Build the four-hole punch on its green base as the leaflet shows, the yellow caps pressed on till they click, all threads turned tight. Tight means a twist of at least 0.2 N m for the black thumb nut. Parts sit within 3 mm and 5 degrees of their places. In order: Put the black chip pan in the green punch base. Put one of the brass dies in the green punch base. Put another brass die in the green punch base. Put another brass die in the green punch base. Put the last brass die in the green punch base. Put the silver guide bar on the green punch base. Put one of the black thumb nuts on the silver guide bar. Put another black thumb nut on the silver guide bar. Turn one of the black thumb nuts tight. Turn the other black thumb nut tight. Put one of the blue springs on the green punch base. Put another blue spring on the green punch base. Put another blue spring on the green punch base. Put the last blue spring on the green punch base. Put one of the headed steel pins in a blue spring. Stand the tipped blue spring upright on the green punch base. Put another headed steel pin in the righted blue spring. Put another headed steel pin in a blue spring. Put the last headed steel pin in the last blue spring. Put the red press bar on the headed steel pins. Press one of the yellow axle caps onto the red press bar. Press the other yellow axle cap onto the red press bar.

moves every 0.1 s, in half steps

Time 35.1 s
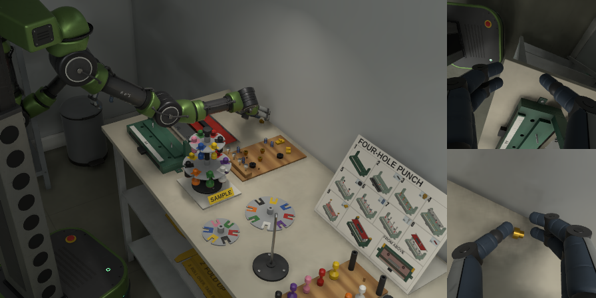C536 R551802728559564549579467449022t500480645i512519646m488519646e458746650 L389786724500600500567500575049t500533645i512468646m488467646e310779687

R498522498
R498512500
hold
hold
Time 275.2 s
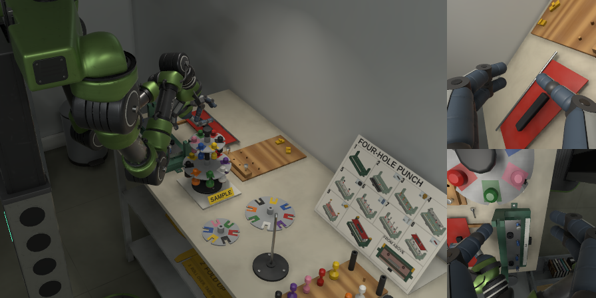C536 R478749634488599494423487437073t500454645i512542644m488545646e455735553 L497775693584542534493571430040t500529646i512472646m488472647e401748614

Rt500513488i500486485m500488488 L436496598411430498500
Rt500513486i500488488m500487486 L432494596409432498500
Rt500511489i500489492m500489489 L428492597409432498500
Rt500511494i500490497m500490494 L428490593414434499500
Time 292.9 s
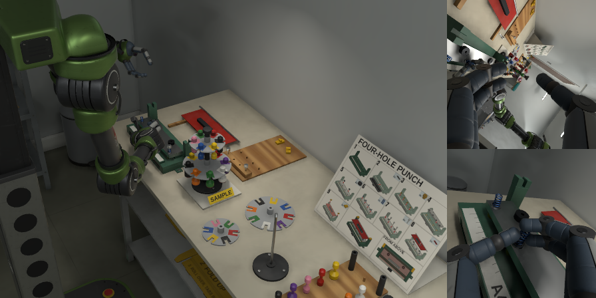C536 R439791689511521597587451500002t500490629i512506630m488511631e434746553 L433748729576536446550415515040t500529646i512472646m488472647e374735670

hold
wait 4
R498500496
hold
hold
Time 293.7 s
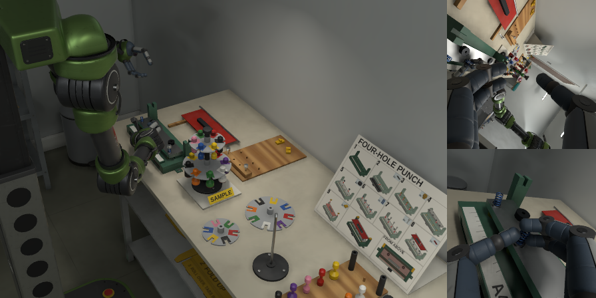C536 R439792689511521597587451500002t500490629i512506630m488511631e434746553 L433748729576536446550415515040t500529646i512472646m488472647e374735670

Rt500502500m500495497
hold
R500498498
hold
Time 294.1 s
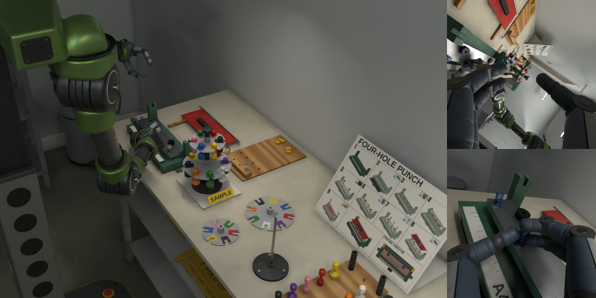C536 R439792689511521597587451500002t500489630i512506630m488511630e434746553 L433748729576536446550415515040t500529646i512472646m488472647e374735670

Rt500502499m500497499
Rt500501500m500499500
Rt500499500i500501500m500501500
Rt500498500i500503500m500502500
Rt500496500i500504500m500504500
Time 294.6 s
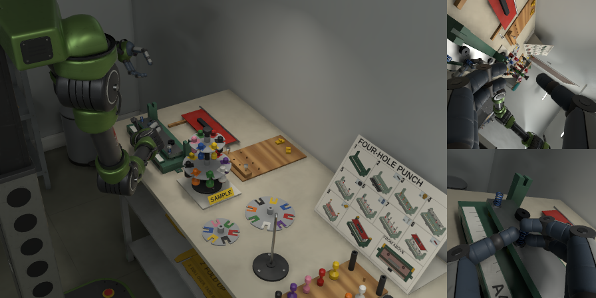C536 R439792689511521597587451500004t500488630i512507630m488512631e434746553 L433748729576536446550415515040t500529646i512472646m488472647e374735670

Rt500495500i500505500m500505500
Rt500495500i500507501m500503500
Rt500497499
hold
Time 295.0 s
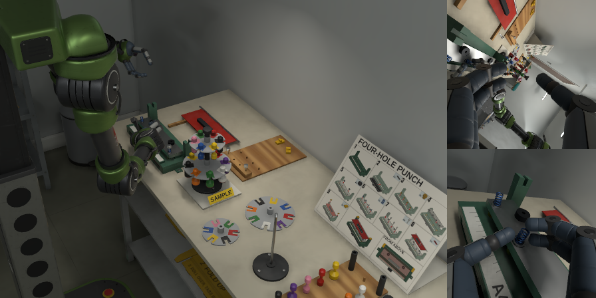C536 R439792689511521597587451500015t500483630i512514630m488516631e434746553 L433748729576536446550415515040t500529646i512472646m488472647e374735670

hold
Ri500501500
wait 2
R500494498
R500490498
R500482498
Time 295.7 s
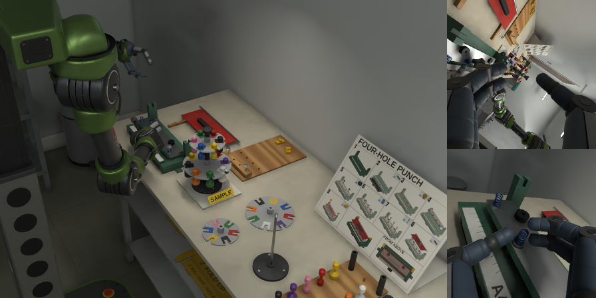C536 R439791689511521597587451500016t500483630i512516630m488516631e434746553 L433748729576536446550415515040t500529646i512472646m488472647e374735670

R500474496
R500464496
R500458496
R500464498
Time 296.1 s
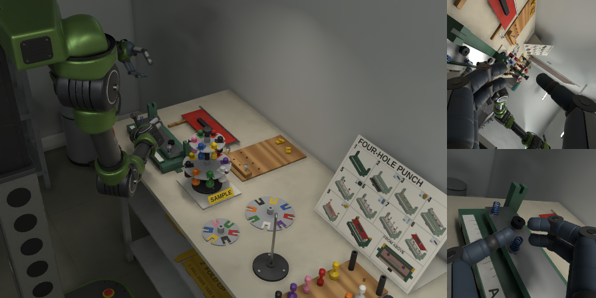C536 R439786689511521597587451500016t500483630i512516630m488516631e434746552 L433748729576536446550415515040t500529646i512472646m488472647e374735670

hold
hold
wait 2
Rm500501500
Rt500493506i500507506m500507506
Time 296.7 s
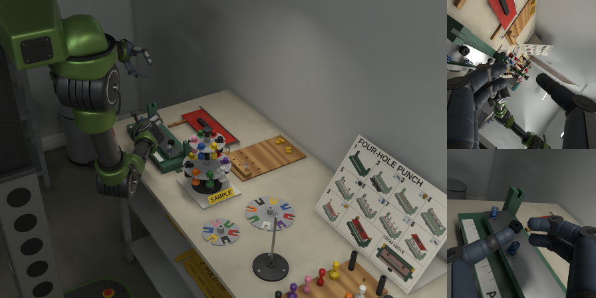C536 R439784689511521597587451500016t500483630i512516631m488516631e434746551 L433748729576536446550415515040t500529646i512472646m488472647e374735670

Rt500475516i500525516m500525515
Rt500455517i500540517m500539517
Rt500454510i500546510m500546510
hold
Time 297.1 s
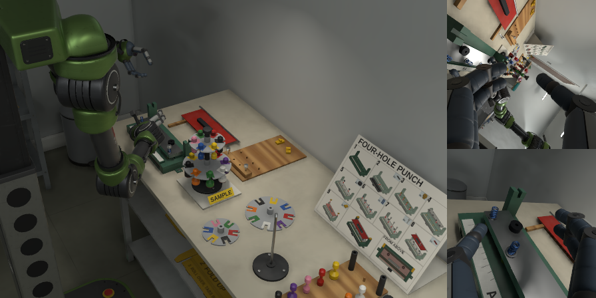C536 R439784689511521597587451500106t500437648i512560649m488560649e434746551 L433748729576536446550415515040t500529646i512472646m488472647e374735670

Rt500483497i500518498m500519498
Rt500492498i500510498m500510498
hold
R499494494500498498500t500503500i500497499m500497499
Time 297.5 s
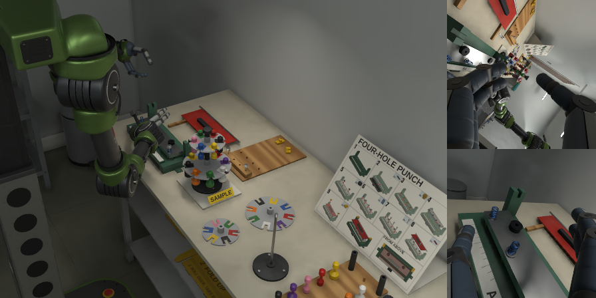C536 R439784689511521597587451500126t500425645i512574647m488574647e434746551 L433748729576536446550415515040t500529646i512472646m488472647e374735670

R500478478501490484500t500512500i500488500m500489500
R505460461501478466500t500512500m500489500
R520442448505464439500t500511500i500489500m500489500
R538434447507456421500t500511500i500489500m500490500
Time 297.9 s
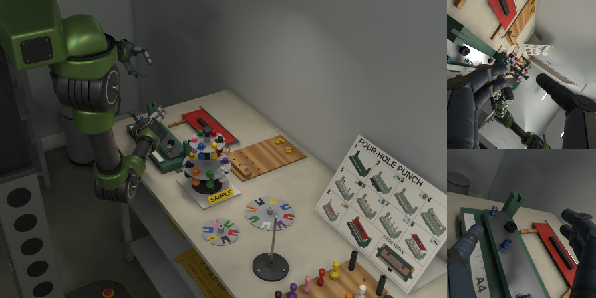C536 R440778684503518598576435510103t500439646i512559647m488559647e434747547 L433748729576536446550415515040t500529646i512472646m488472647e374735670

R554436455510448409500t500511500i500489500m500490500
R563442466510446405500t500511500i500489500m500490500
R566450478510442405500t500511500i500489500m500490500
R565458486508440405500t500511500i500489500m500489500
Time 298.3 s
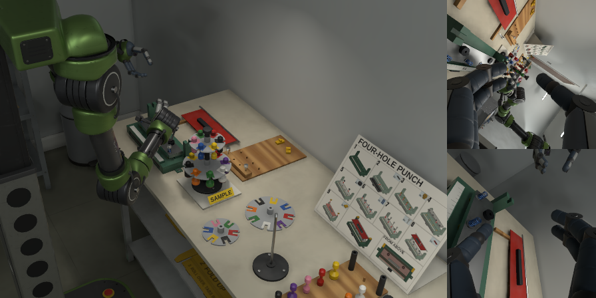C536 R449769679483516597530407521076t500453646i512546647m488547647e436748546 L433748729576536446550415515040t500529646i512472646m488472647e374735670

R563466491506436407500t500511500i500489500m500489500
R564472493504434407500t500511500i500488500m500489500
R562478497502430411500t500512500i500488500m500488500
R562484497498428412500t500512500i500488500m500488500
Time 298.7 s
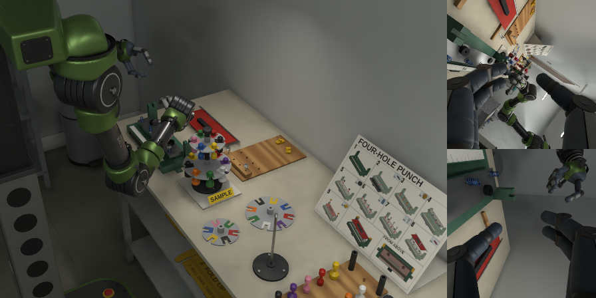C536 R457766678462526589481404520053t500465646i512534647m488536647e441745553 L433748729576536446550415515040t500529646i512472646m488472647e374735670

R564490497495426414500t500513500i500487500m500487500
R564494497493424416500t500508500i500494500m500488500
R568498494489422419500t500506500i500494500m500494500
R570504494485420419500t500502499i500498499m500498499
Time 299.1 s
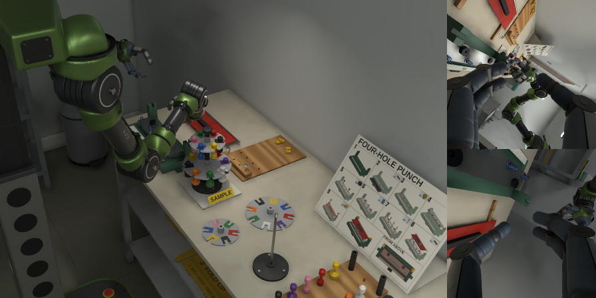C536 R468766678446553565432427502029t500477646i512523647m488523647e448740564 L433748729576536446550415515040t500529646i512472646m488472647e374735670

R573510490481420421500t500506499i500495499m500497499
R575516488479420421500t500501500i500499500m500499500
R577524485475418424500t500503499i500497499m500497499
R579532483472418426500t500499500i500499500m500499500
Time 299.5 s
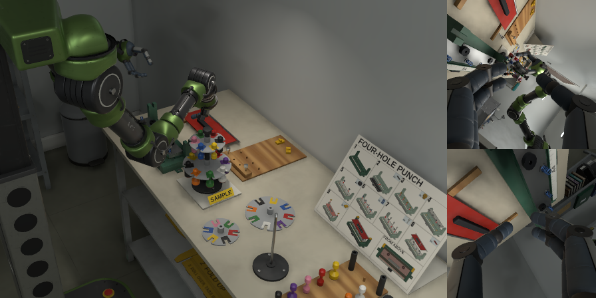C536 R480769676452580535413459474023t500480645i512520646m488521646e453734574 L433748729576536446550415515040t500529646i512472646m488472647e374735670

R581542481468418427500m500499500
R582554475466418429500
R579572467462418431500
R573586462458420433500
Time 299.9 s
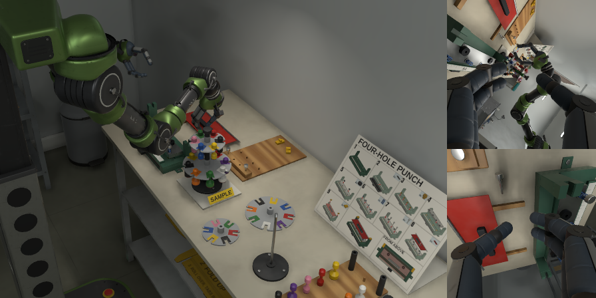C536 R492777672474596505419481445024t500479645i512519646m488520646e455728581 L433748729576536446550415515040t500529646i512472646m488472647e374735670

R561588459461428443500
R547580460468442455500
R529556469479462472500
hold
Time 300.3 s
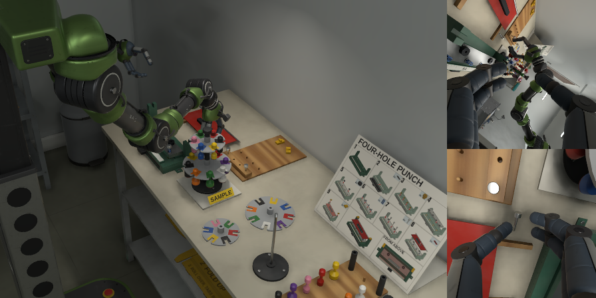C536 R501791665503598482438488422024t500479645i512519646m488520646e454727582 L433748729576536446550415515040t500529646i512472646m488472647e374735670

hold
hold
hold
hold
R500516498
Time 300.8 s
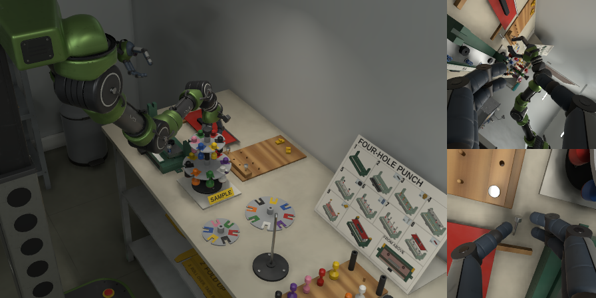C536 R501792665505598481440488421024t500479645i512519646m488520646e454728582 L433748729576536446550415515040t500529646i512472646m488472647e374735670

R500536496500498498500
R502554496
R502560496
R500556498
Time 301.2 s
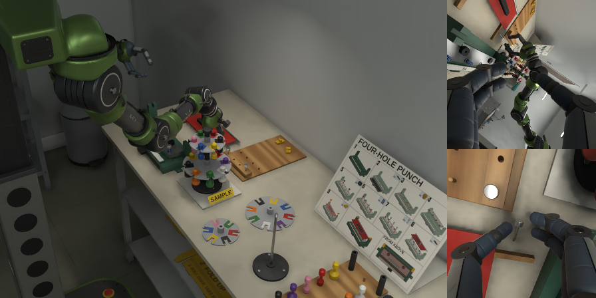C536 R502798665506598480440488421024t500479645i512519646m488520646e454727583 L433748729576536446550415515040t500529646i512472646m488472647e374735670

R500548498
R500534496
R500522496
hold
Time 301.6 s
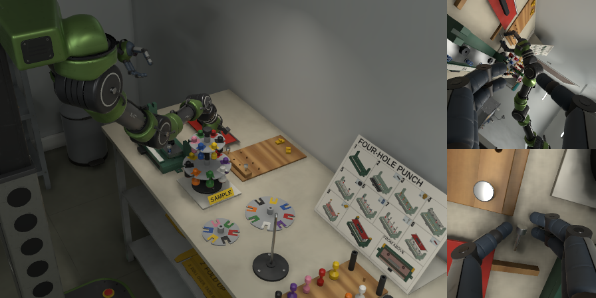C536 R502805665506598481440488421023t500479645i512519646m488520646e455725585 L433748729576536446550415515040t500529646i512472646m488472647e374735670

hold
Rt500499501
L500498498
hold
Rt500498501
Rt500502501i500497500m500496500
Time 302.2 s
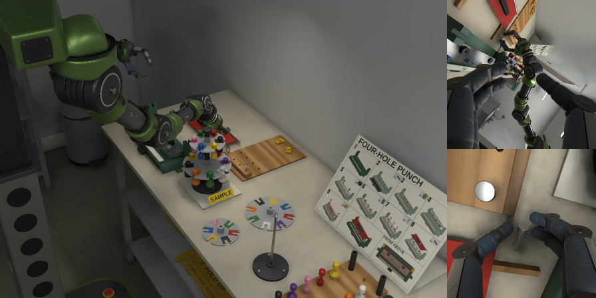C536 R502805665506598481440489421022t500481645i512519646m488520646e455725585 L433748729576536446550415515040t500529646i512472646m488472647e374735670

Rt500504500i500496500m500495500
Rt500504500i500496500m500495500
R497502494t500505500i500496500m500495500
R497500494t500504500i500496500m500495500
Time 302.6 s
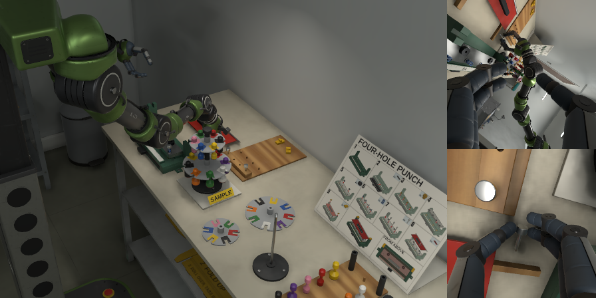C536 R502805665506598481440489421012t500485645i512515646m488514647e455725585 L433748729576536446550415515040t500529646i512472646m488472647e374735670

Rt500504500i500496500m500495500
Rt500499500i500496500m500500499
Rt500502499i500499500m500498499
Rt500505498i500498499m500495498
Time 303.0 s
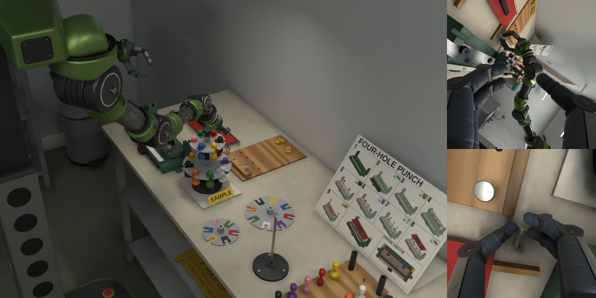C536 R502805665506598481440488421010t500486645i512511646m488514647e455725585 L433748729576536446550415515040t500529646i512472646m488472647e374735670

Rt500507497i500498498m500494498
Rt500506498i500498499
Rm500494498
Rt500504499
